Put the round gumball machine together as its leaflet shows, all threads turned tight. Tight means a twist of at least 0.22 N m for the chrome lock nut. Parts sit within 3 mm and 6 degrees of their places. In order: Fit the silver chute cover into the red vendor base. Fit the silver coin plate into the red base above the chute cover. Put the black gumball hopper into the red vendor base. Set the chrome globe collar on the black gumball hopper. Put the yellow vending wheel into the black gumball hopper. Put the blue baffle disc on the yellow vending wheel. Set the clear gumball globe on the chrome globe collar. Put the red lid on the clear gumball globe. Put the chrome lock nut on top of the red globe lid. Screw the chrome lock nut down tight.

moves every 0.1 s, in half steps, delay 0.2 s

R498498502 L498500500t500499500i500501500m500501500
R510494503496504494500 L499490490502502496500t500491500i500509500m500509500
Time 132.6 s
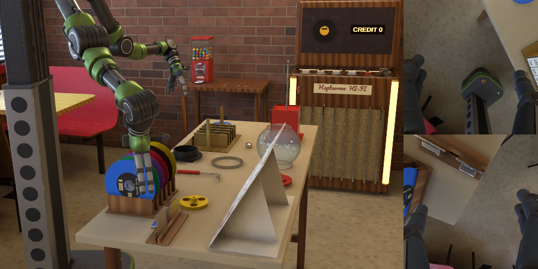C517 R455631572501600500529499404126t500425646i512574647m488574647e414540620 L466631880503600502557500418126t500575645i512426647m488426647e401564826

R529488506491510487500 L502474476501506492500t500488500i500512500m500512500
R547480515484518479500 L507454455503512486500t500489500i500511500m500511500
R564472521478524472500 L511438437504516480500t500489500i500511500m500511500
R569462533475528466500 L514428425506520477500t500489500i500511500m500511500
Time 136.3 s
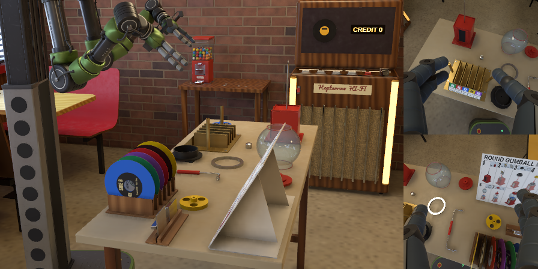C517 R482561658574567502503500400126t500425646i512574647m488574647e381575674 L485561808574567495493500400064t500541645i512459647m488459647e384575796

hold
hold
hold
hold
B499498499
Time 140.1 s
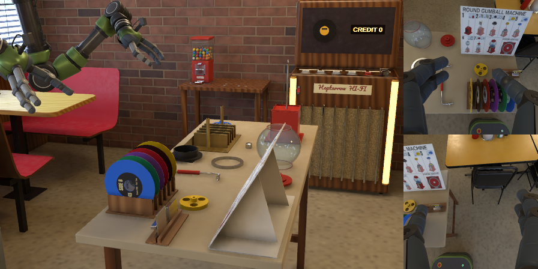C517 R413561522572567482475500403126t500425646i512574647m488574647e321575566 L458561666570567474465500406064t500541645i512459647m488459647e357575682

R498558502e498554502 L498558502e498556500
R498566500e496558504 L498566500e494558498
R498568498e496558504 L498566498e494558498
R498560500e500558500 L498560498e498558500
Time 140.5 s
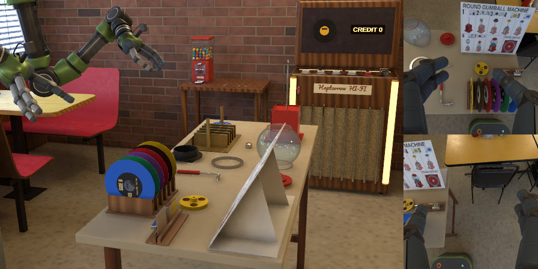C517 R413567523572567481475500403126t500425646i512574647m488574647e321580567 L458567666570567474465500406064t500541645i512459647m488459647e357580682

R498560500e500558500 L498560500e498558500
R498556502e502558498 L498556502e502558500
R498556500e502558498 L498556502e502558500
R498554500e502558498 L498554500e502558500
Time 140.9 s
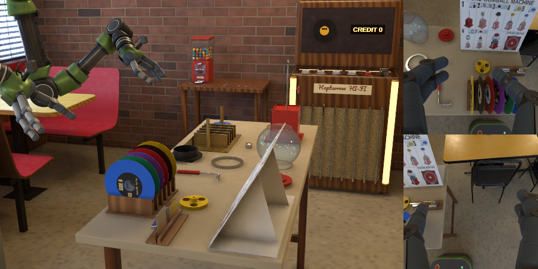C517 R413577523572567481475500403126t500425646i512574647m488574647e320589567 L458577666570567474465500406064t500541645i512459647m488459647e356589682

R496556500e500558500 L498556500e500558500
R496554500e500558500 L498556500e502558500
R496556500e500558500 L496556500e500558500
R498556502e502558498 L496556500e502558500
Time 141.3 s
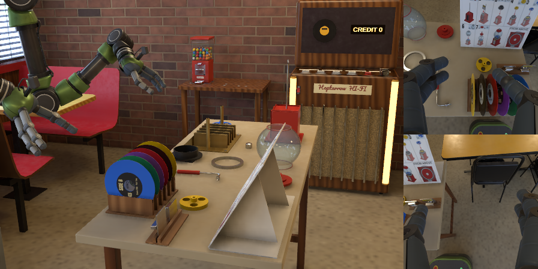C517 R413586523572567481475500403126t500425646i512574647m488574647e320598567 L458586666570567474465500406064t500541645i512459647m488459647e356598682

R498554502e502558498 L498554500e502558500
R498548502e506558496 L498548500e508558501
R498536500e508548493 L498536502e510548501
hold
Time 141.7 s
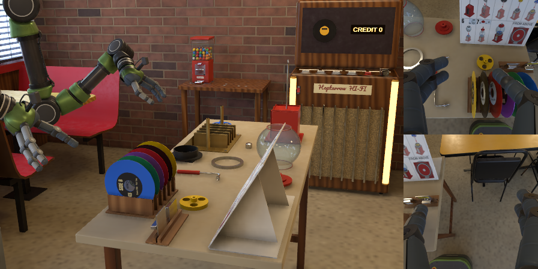C517 R413595523572567481475500403126t500425646i512574647m488574647e320607567 L458595666570567474465500406064t500541645i512459647m488459647e356607682

hold
L498502500
hold
hold
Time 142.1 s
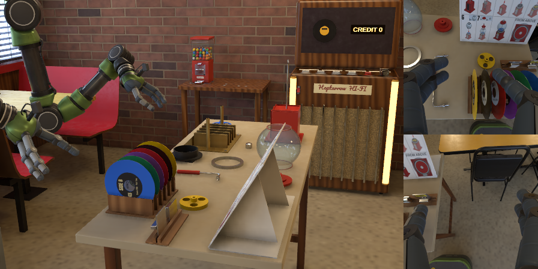C517 R413599523572567481475500403126t500425646i512574647m488574647e321613566 L458599666570567474465500406064t500541645i512459647m488459647e357613682

Rt500505500i500495500m500495500 L507508485510506493500
Rt500512500i500488500m500488500 L518518471519512489500
L532530449533522480500
Rt500511499i500489499m500490499 L541538435542530473500
Rt500511500i500489500m500489500 L546544424550538470500
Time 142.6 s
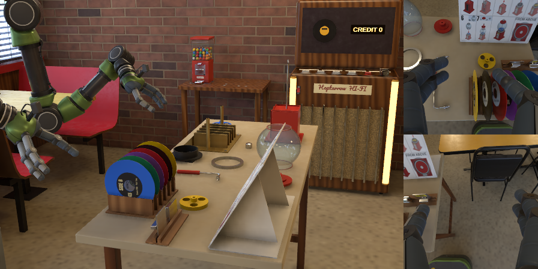C517 R413599523572567481475500403121t500430646i512568647m488568647e321613566 L459600664571566475463504407064t500541645i512459647m488459647e357613682

Rt500511500i500489500m500489500 L546544420552542468500
Rt500512500i500488500m500488500 L542542419554544470500
Rt500511500i500489500m500489500 L538540421554544470500
Rt500502500i500498500m500498500 L534538421556546472500
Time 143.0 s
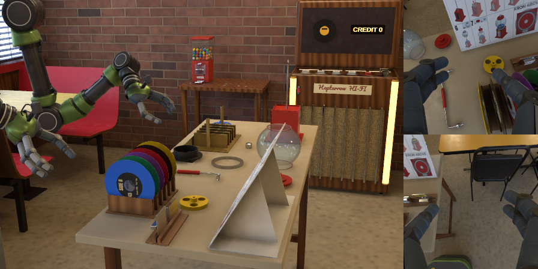C517 R413599523572567481475500403093t500444646i512554647m488554647e321613566 L466607654576561478450532419064t500541645i512459647m488459647e360613680

Rt500512500i500491500m500491500 L532536419556548474500
Rt500501500i500499500m500499500 L530532420556550476500
Rt500512499i500491500m500491500 L528530420558550478500
Rt500500499i500499500m500498500 L524528422558552478500
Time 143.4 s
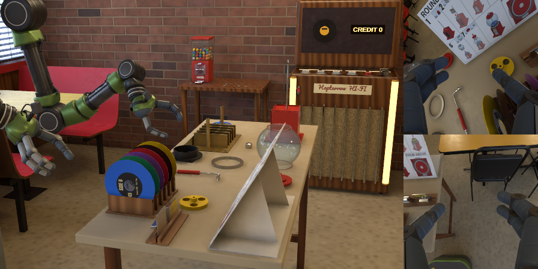C517 R413599523572567481475500403076t500453646i512546647m488546647e321613566 L473613642579557477441560446064t500541645i512459647m488459647e364612677

Rm500499500 L522524422561552479500
Rt500497500 L518522422561554481500
L516520425561554485500
L515520427561554487500
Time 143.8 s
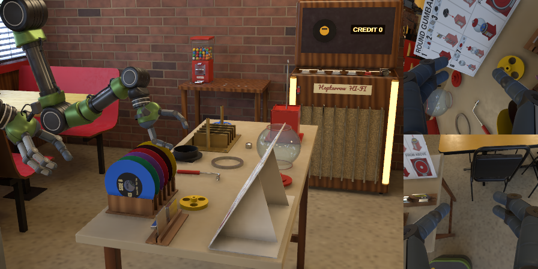C517 R413599522572567481475500403064t500459645i512541647m488540647e321613566 L477618629579555472440578486064t500541645i512459647m488459647e371611672

L511518431561554489500
L507518435564554493500
L504520440564554495500
L498520442564554499500
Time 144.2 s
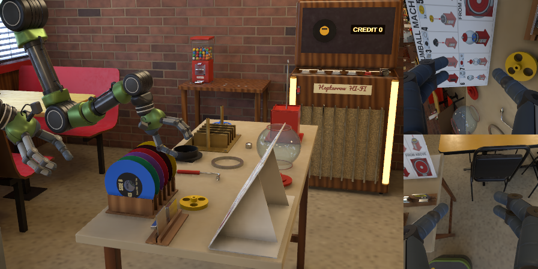C517 R413599522572567481475500403067t500458645i512541647m488541647e321613566 L480621617574560469448580529064t500541645i512459647m488459647e377608665

L494522446564554501500
L490526451564554503500
L485530457565554505500
L479534463563554509500
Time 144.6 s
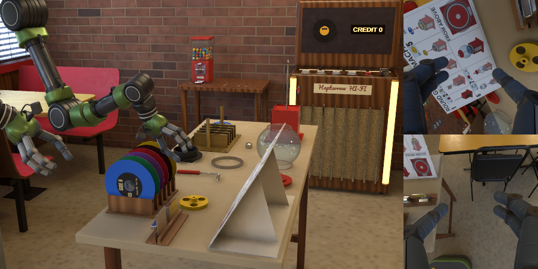C517 R413599522572567481475500403067t500458645i512541647m488541647e321613566 L481625608566569471463564567064t500541645i512459647m488459647e382604657

L474538468563552511500
L468544472563552515500
L462550477563552517500
L456556481564550519500
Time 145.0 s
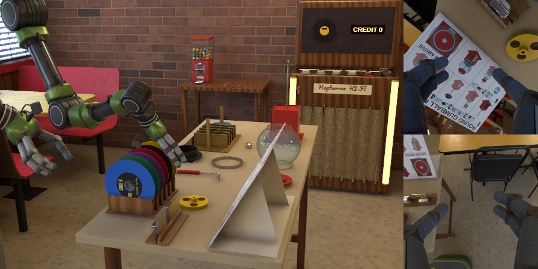C517 R413599522572567481475500403067t500458645i512541647m488541647e321613566 L478630602555581479484535592064t500541645i512459647m488459647e385601649

L453560485564550519500
L449564488564548521500
L449564492562546521500
L454556495552538518500
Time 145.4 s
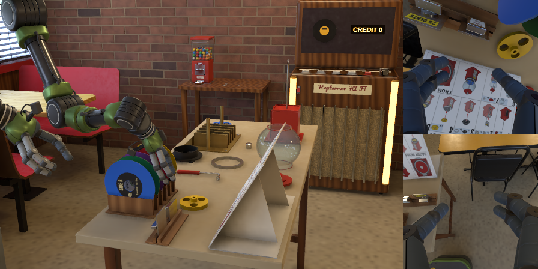C517 R413599522572567481475500403067t500458645i512541647m488541647e321613566 L472639598542591495509501600064t500541645i512459647m488459647e385598643

L462544497539530515500
L476526500525520508500
L486514501
hold
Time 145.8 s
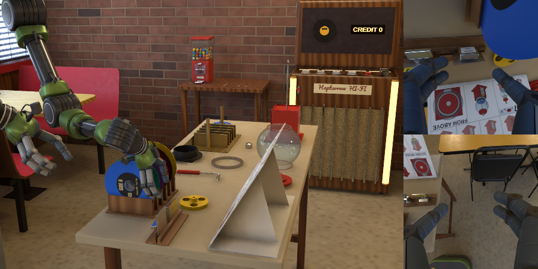C517 R413599522572567482475500403067t500458645i512541647m488541647e321613566 L465648597533593514532475591064t500541645i512459647m488459647e383596638

hold
hold
hold
hold
